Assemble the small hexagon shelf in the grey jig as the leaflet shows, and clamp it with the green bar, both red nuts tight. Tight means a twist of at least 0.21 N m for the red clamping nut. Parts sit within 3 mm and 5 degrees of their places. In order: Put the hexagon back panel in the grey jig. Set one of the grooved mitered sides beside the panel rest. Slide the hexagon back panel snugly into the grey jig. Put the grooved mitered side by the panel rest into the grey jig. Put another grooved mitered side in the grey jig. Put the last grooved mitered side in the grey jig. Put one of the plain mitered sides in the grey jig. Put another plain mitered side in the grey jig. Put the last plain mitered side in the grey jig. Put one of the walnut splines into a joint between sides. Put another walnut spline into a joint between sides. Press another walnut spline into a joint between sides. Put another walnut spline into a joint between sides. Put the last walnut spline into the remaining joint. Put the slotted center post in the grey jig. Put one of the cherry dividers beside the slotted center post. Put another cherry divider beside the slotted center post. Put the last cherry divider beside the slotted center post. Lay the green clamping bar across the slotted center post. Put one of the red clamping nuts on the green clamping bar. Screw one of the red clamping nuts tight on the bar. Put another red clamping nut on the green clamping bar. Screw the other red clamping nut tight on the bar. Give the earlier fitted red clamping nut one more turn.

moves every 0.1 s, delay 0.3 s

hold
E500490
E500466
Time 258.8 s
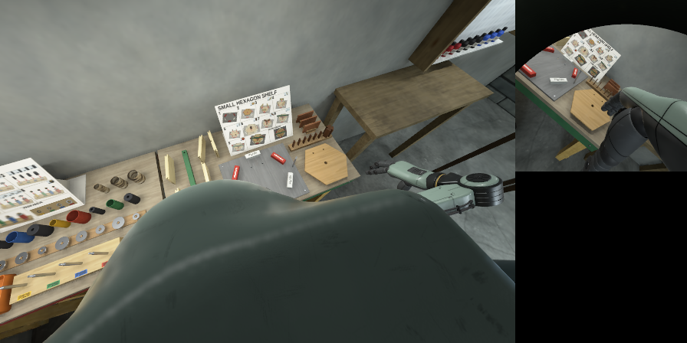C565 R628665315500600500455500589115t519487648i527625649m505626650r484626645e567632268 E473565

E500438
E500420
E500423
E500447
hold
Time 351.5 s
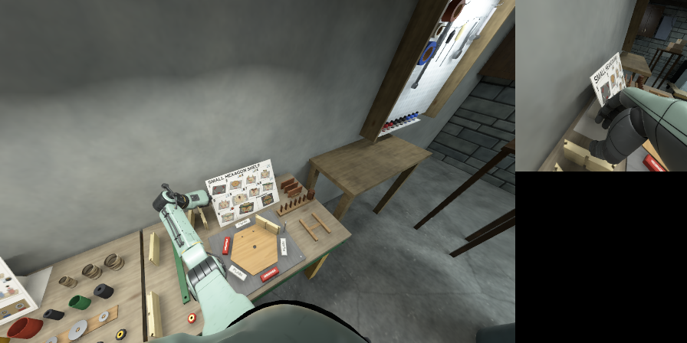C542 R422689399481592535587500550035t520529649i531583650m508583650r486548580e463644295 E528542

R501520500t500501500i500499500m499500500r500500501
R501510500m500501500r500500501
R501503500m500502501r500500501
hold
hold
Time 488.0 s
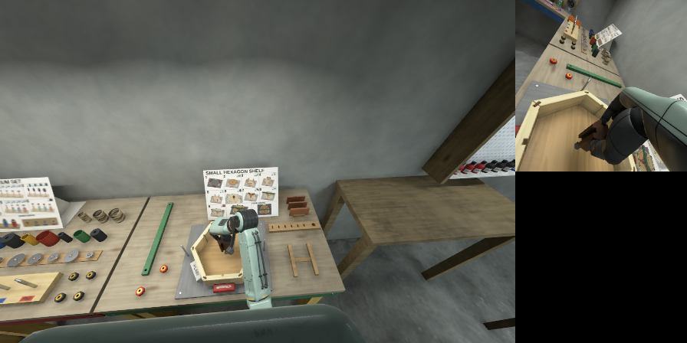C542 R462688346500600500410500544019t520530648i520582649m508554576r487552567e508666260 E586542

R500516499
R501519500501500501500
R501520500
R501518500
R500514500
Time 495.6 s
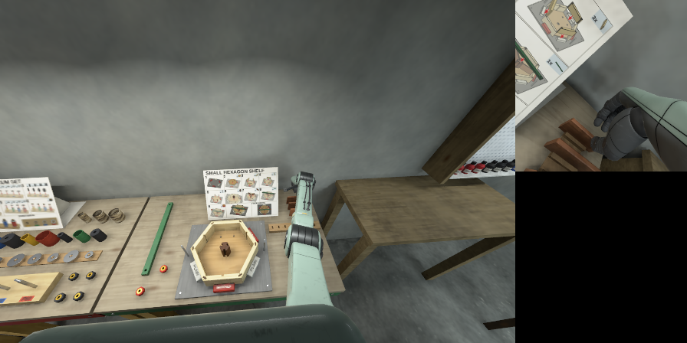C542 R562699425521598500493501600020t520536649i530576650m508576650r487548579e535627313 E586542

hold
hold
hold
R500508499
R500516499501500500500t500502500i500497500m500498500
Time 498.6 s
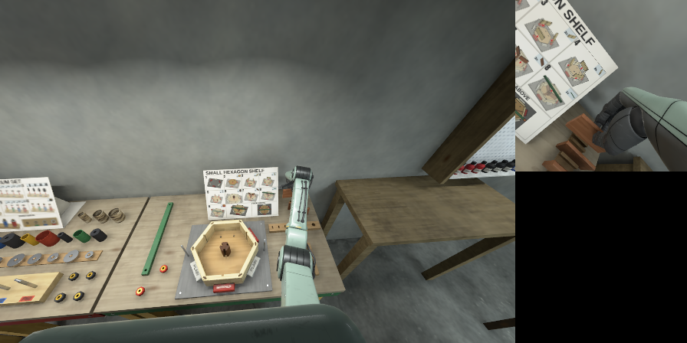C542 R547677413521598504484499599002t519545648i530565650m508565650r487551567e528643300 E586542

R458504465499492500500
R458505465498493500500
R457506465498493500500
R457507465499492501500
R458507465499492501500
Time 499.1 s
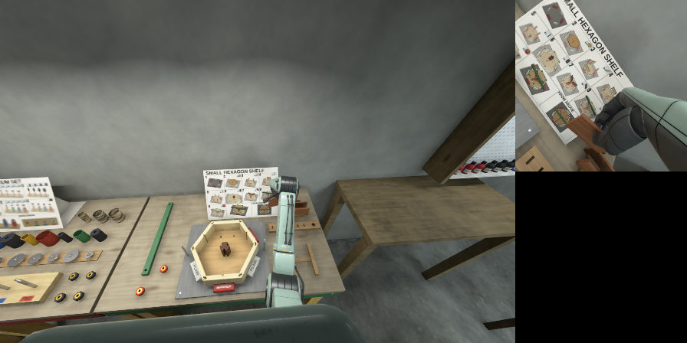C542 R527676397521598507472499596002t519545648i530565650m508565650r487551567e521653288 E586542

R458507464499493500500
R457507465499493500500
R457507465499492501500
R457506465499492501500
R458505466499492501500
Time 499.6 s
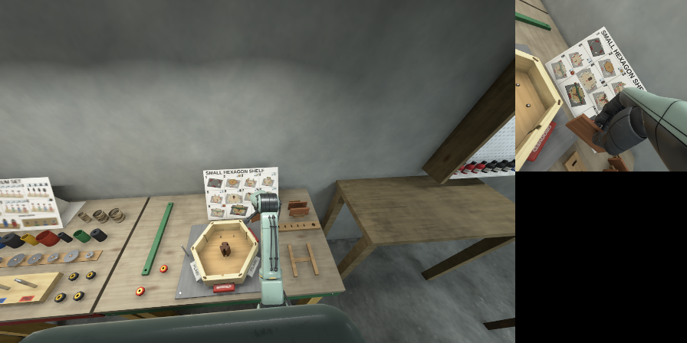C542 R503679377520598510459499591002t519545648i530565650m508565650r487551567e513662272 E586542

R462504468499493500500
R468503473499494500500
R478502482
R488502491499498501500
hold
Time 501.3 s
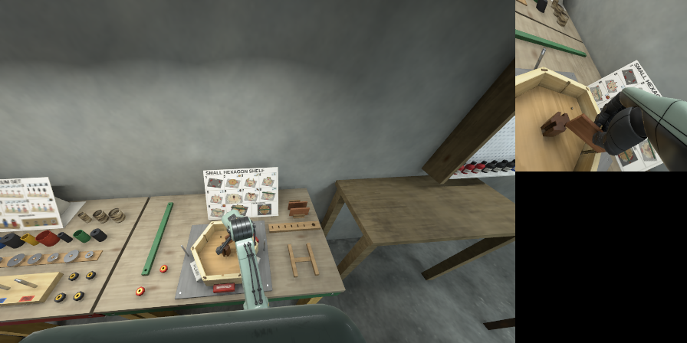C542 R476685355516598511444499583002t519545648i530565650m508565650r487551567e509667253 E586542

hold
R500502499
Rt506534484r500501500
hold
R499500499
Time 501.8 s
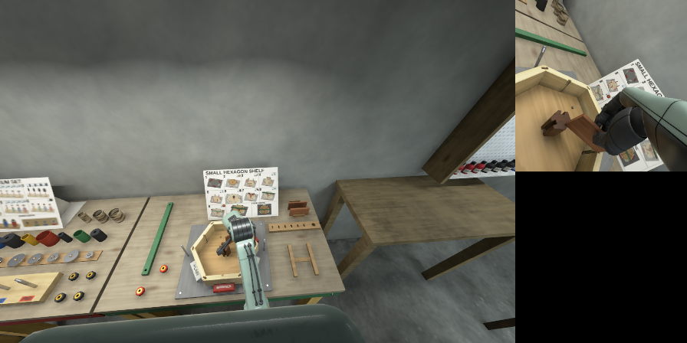C542 R476687356515598512444499583002t519545648i530565650m508566650r487551567e509668252 E586542

R499498498
R499493499
R500490499
R500491500
R500494500
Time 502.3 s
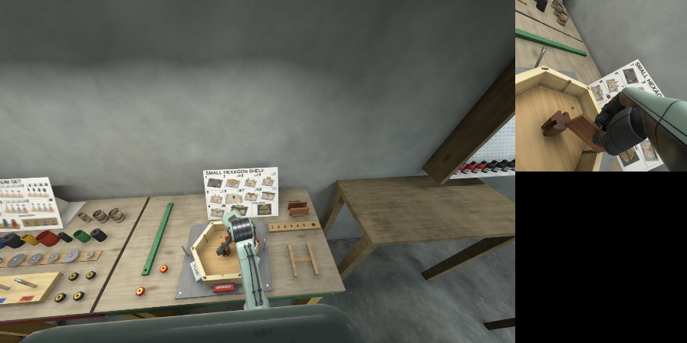C542 R476686355515598511444499583001t520545648i531565650m508566650r487552567e509668252 E586542

hold
hold
hold
R501503501
R502506502501500500500
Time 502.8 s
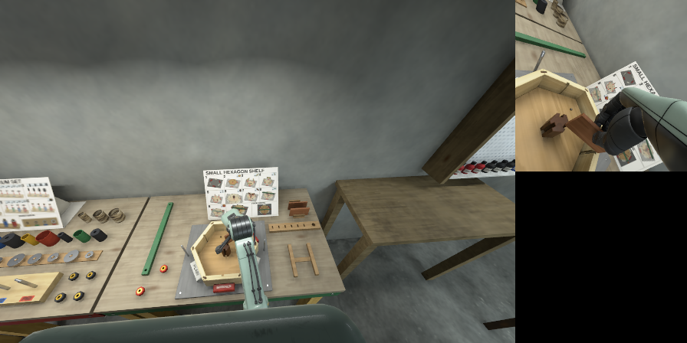C542 R476683355516598511444499583001t520545648i531565650m508566650r487552567e508667254 E586542

R502507501
R501507500
R500506500
R500505500
R500503499
hold
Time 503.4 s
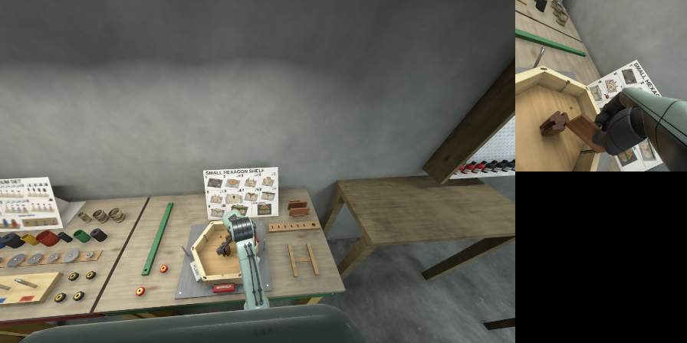C542 R477686356516598512444499583001t520545648i531565650m508566650r487552567e509668252 E586542

hold
hold
R500508500
R500517500
R500521500
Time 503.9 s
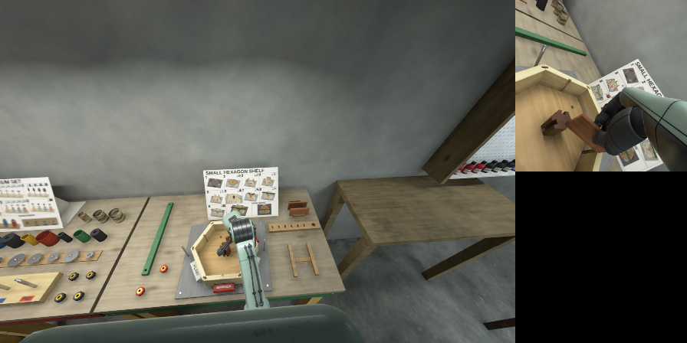C542 R477687356516598512444499583001t520545648i531565650m508566650r487552567e509668251 E586542

R500521500
R500521500
R500519500
R500515500
R500510500
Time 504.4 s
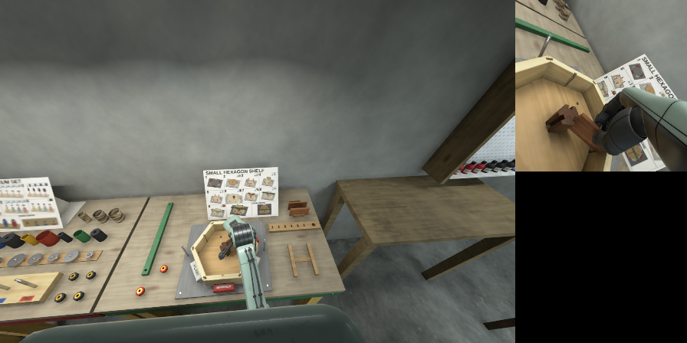C542 R477697356516598512444499583001t520545648i531565650m508566650r487552567e510668248 E586542

R500505500
hold
hold
hold
Rt502517494i498490496m499492496
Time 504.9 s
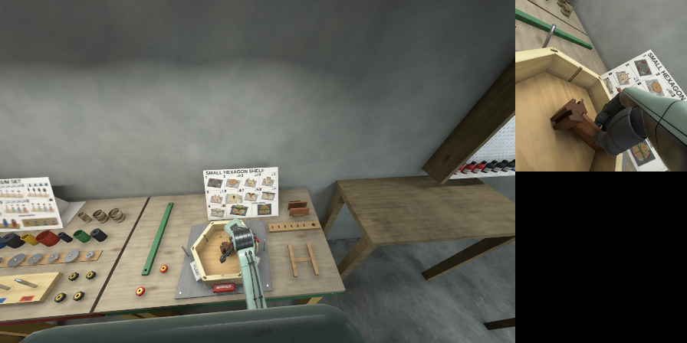C542 R477703356516598512444499583001t520545648i531565650m508566650r487552567e510669246 E586542

Rt499500500i500499500m500499500
Rt500499500i500501500m500501500
hold
Rt500500499i500501499m500501499
Ri500501500m500501500
Rt500496500i500505500m500505500r500500501
Rt500492500i500510500m500509500r500498505
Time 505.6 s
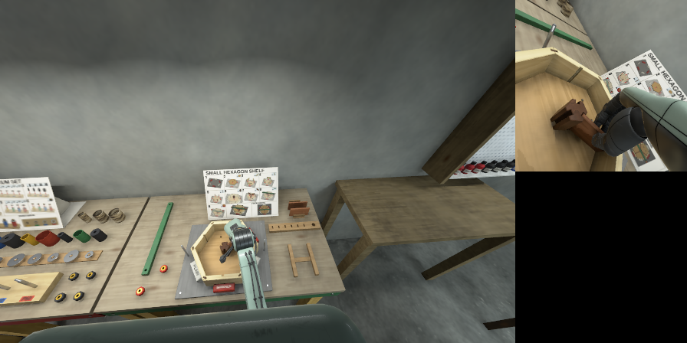C542 R477703356516598512444499583006t520542649i531567650m508567650r487552567e510669246 E586542

Ri500508500m500507500r500498506
Rt500497500i500504500r500499506
Rt500501500r500499507
Rr500499506
R500499499t500499501i500502500m500503500r500498505
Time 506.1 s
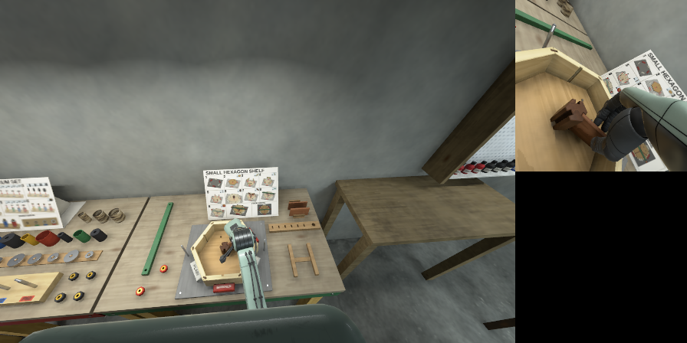C542 R477703356516598512444499583022t520535648i531576650m508576650r487550573e510669246 E586542

R500496499r500499502
R501489500t500498500m500502500
R502480502500501500500
R509478507500502499500
R519483513500503499500
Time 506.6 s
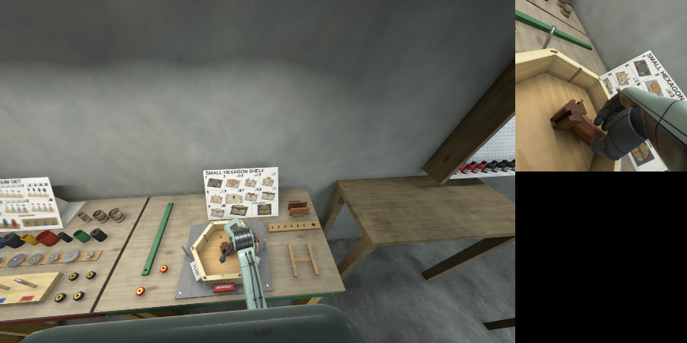C542 R477702355516598512444499583024t519535649i531578650m508578650r487548579e510669246 E586542

R529491520500505500500
R538497526500507500500
R542502529500508500500
R543503531500508500500
R544503531500508499500
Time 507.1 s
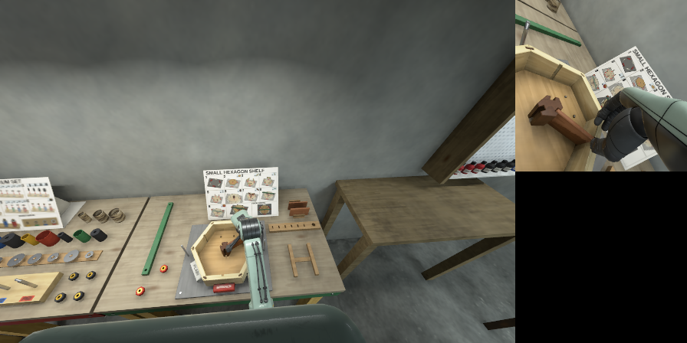C542 R487693363517598512450498586025t519534648i531578650m508578650r487548579e510668252 E586542

R544504530500508499500
R544505530500507499500
R544504531501507499500
R544504531501508499500
R544504530501508499500
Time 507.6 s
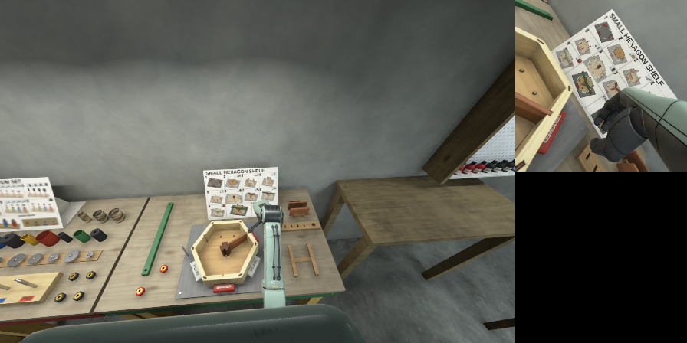C542 R514696381518598507464500593025t519534648i531578650m508578650r487548579e515663268 E586542

R544504530501508499500
R544504531501508499500
R543503531501508500500
R543502531501508500500
R542502529501507499500
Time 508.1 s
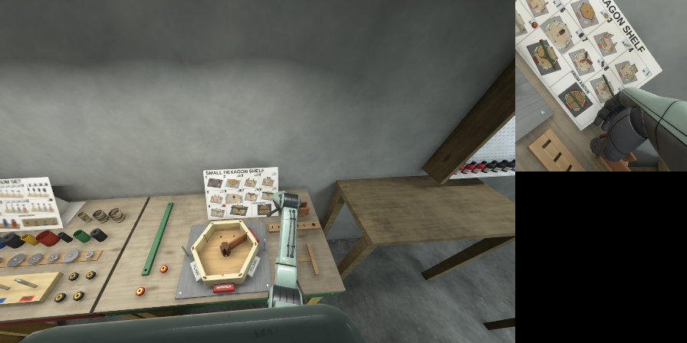C542 R539698398520598504479500598025t519534648i531578650m508578650r487548579e523656284 E586542

R538501526501506499500
R528500520501505499500i500499500
R517500512501503499500t500506499i500496499m500497499
R507500506501502499500t500501500i500498500m500498500
Rt500503500i500498500
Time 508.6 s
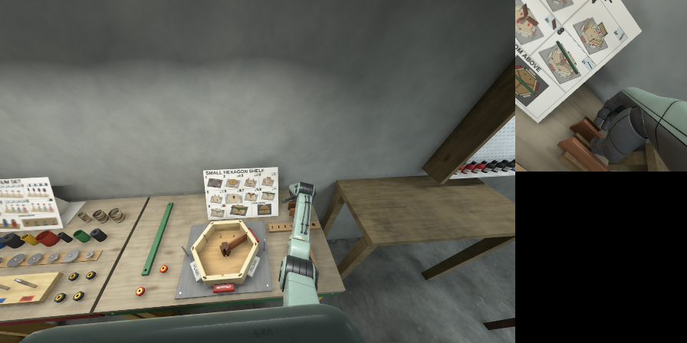C542 R559699412520598502491500600025t519534648i531578650m508578650r487548579e531645297 E586542

Rt501509498i499495499m500496499r500501497
Rt500499500i500499500m500499500r500500501
Rt500498501i500501500r500500501
Rm500502501
Ri500502500
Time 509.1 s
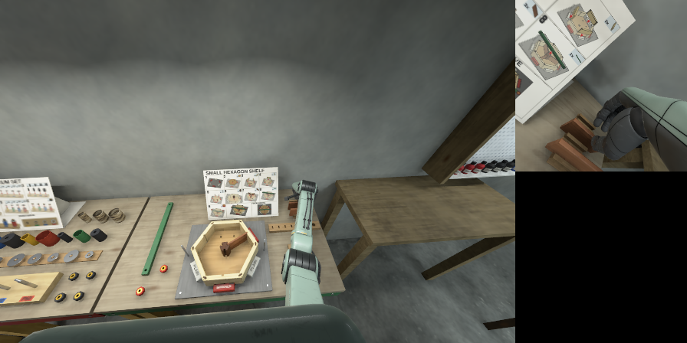C542 R562699414521598502493500600014t520541647i530573649m508575649r487549578e534642301 E586542

hold
hold
R501509500
R502517500499499500500t500503500i500499500m500498500
R501518500t500506500i500496500m500495500
R500515500t500506500m500495500
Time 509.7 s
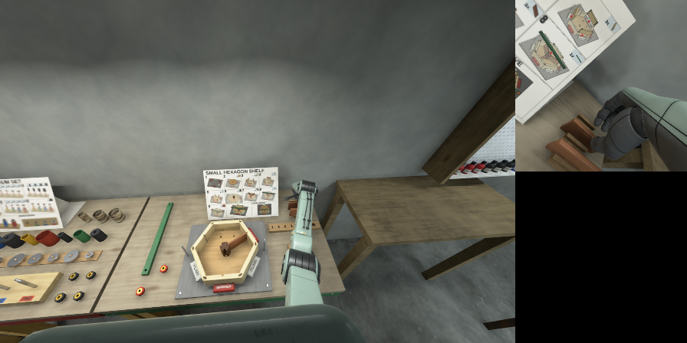C542 R562700414521598502493499600020t519536649i531576650m508576650r487548580e533642300 E586542

R500509499t500506500i500496500m500494500
Rt500505500i500495500m500494500
Rt500505500m500494500
Rt500500499i500495500m500499499
Rt500503499i500499500m500498499
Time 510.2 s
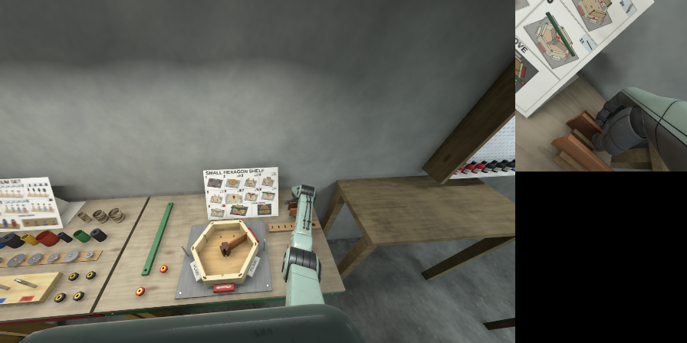C542 R563707414521598501492501600007t520544649i531571650m508569650r487548580e534641301 E586542

Rt501516494i499494497m499492496r500500498
Rt503529489i498489495m499486494r500500496
Rt504536483i497484493m498483491
R500499500t504535484m498483491r500500496
R500497500r500500497
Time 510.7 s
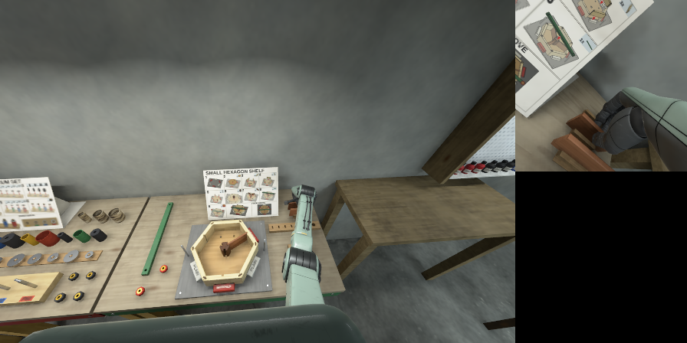C542 R563707414521598501492500600003t520545649i531568650m508567650r487549579e534641301 E586542

R500493500r500500497
R500483500r500500497
R498473499500499500500
R493465494500497500500r500501497
R487461487500494501500
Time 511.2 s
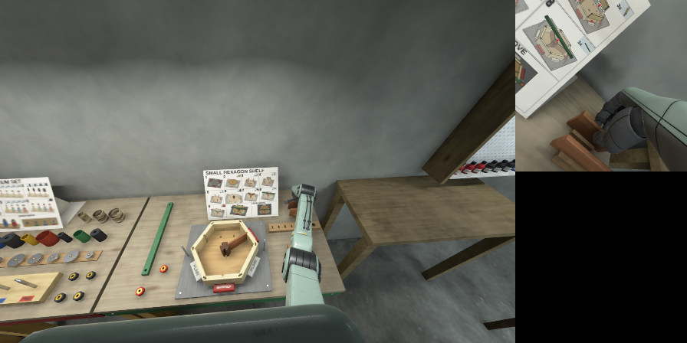C542 R563705414521598501492500600002t519547648i531568649m507567650r487549573e534641301 E586542

R479464480500490500500
R472470475499487500500r500501498
R466479470499485500500
R462487467499483500500
R461495465498482501500r499502499
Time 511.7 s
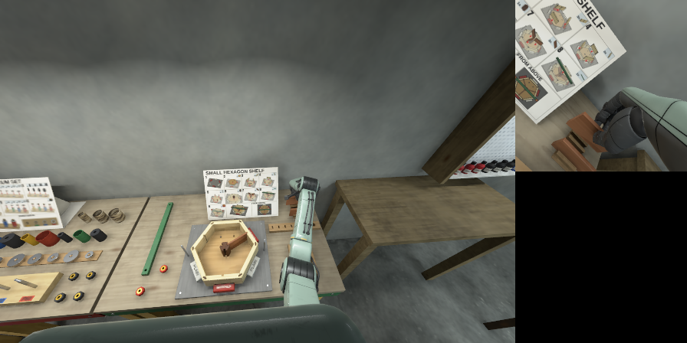C542 R555686408521598505481499598002t519547648i531568649m507567650r487550570e532646296 E586542

R461499464498482501500
R460501464499482501500
R460502464499482501500
R460502464499481500500
R460502465499481500500
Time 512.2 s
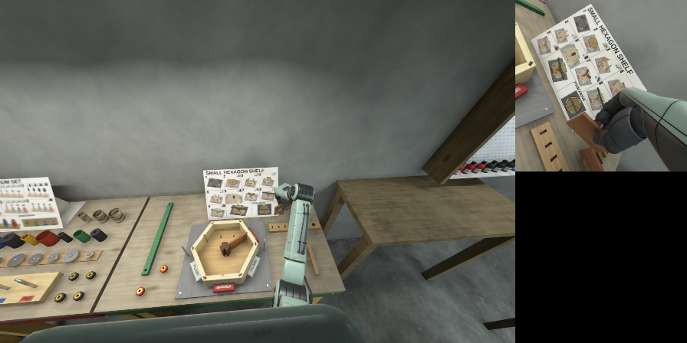C542 R532681387518598512447499585002t519547648i531568649m507567650r486552568e524657280 E586542

R461502465498482501500
R461502465498482501500
R461502465499482501500
R460502464499481501500
R460502464499481500500
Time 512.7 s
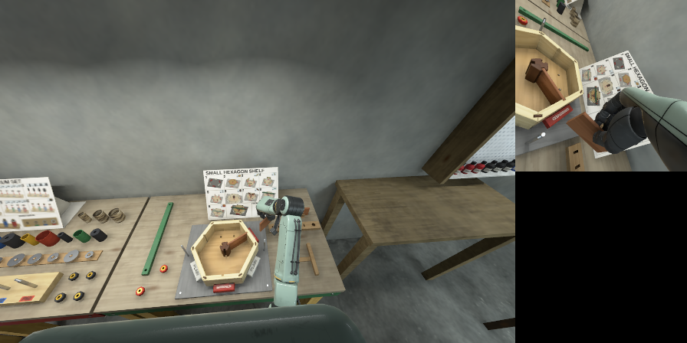C542 R510681368513598517421500562002t519547648i531568649m507567650r486552568e519663268 E586542

R460502465499482500500
R460501465499482501500t505533485i496483493m500482491
R461501465499481501500
R461502465499481501500
R461501466499482501500
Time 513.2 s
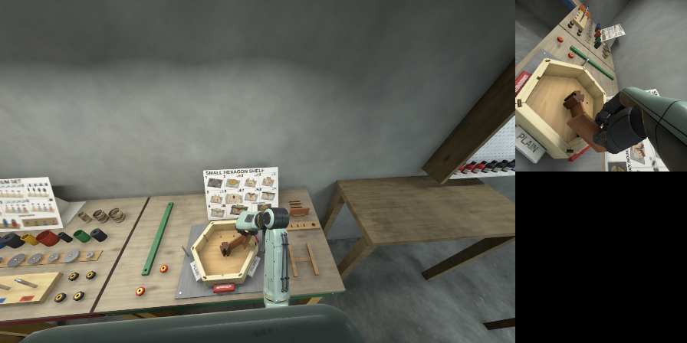C542 R490682351508598520406501534002t519547648i531568649m507567650r486552568e515666259 E586542

R464501468499483501500
R468501472499485501500
R477501479499489500500
R487501489499494501500
R494500495499497501500
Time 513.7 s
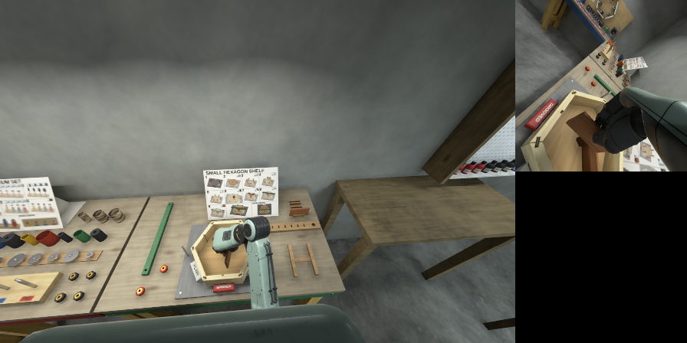C542 R469682332501598522400500501002t520546648i530567649m509567650r486552568e511668252 E586542

hold
hold
hold
hold
R501504500501498501500
R501507501501496502500
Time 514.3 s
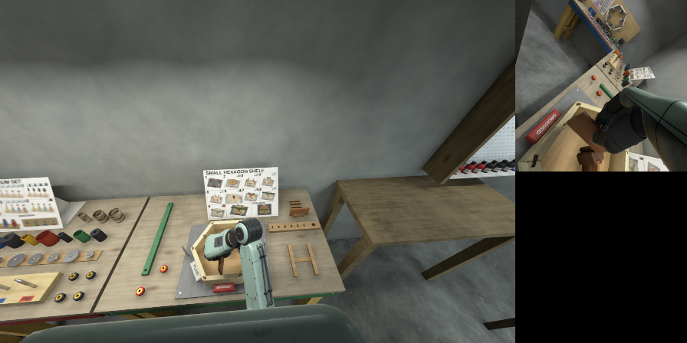C542 R464682328499598521400500493002t520546648i530567649m509567650r486552568e510668250 E586542

R501508501501496501500
R501507500
R500506499
R500506500
hold
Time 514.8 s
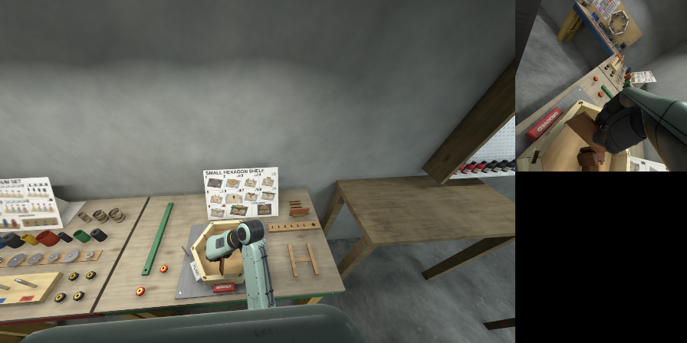C542 R464685328496597522401499488002t520546648i530567649m509567650r486552568e511668250 E586542

hold
hold
R500508499
R500517499
R500521500
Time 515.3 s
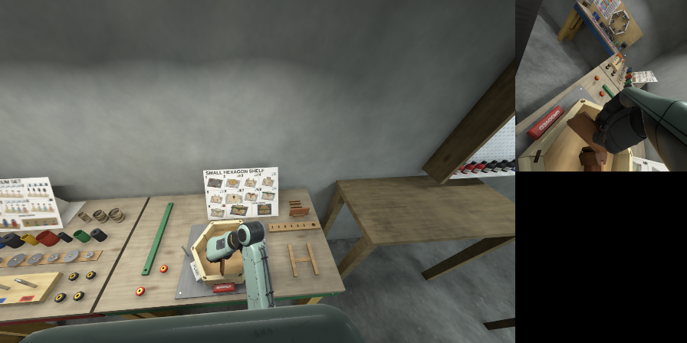C542 R464687328496597522401499488002t520546648i530567649m509567650r486552568e511668248 E586542

R500522500
R500521500
R500518500
R500514500
R500510499
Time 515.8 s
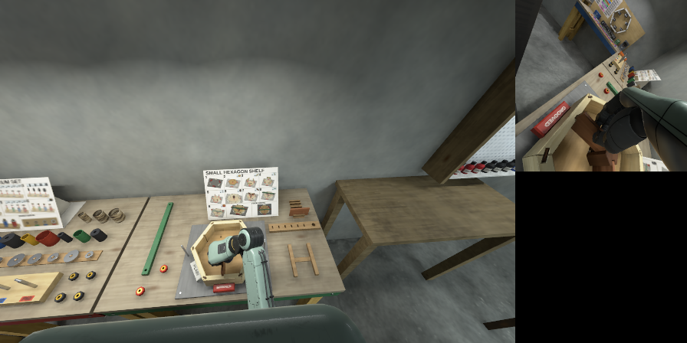C542 R464698328496598522401499488002t520546648i530567649m509567650r486552568e512669244 E586542

R500506499
hold
hold
Rt503526489i498488495m498487493
Rt501509497i499496498m499495498
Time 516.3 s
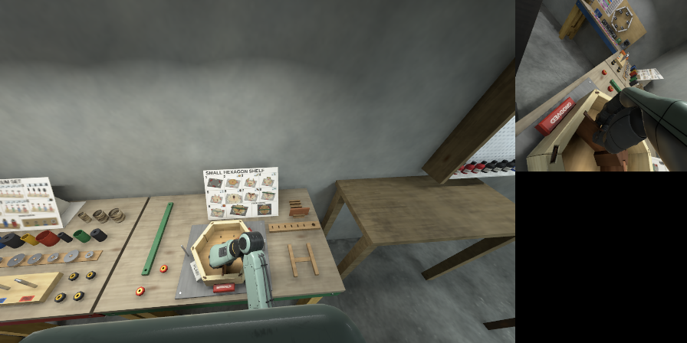C542 R464703328496597522401499488002t520546648i530568649m509567650r486552568e512669243 E586542

Rt500499500i500501500m500501500
hold
Ri500501500m500501500
Rt500500499
Rt500498500i500503500m500503500
Rt500493500i500507500m500508499r500498503
Rt500491500i500508500m499508499r501497507
Rt500494500i500505500m499505499r501497508
Rt500498500i500501500m499501500r501498508
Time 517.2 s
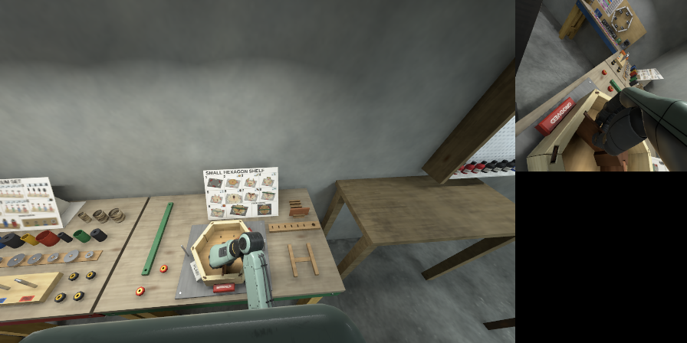C542 R464703328496597522401499488009t520543648i530571650m509570650r486552568e512669243 E586542

Ri500498500
Rt500498500i500501500m500502500r500500503
R500497500m500502500r500500502
R500492500
R500481500
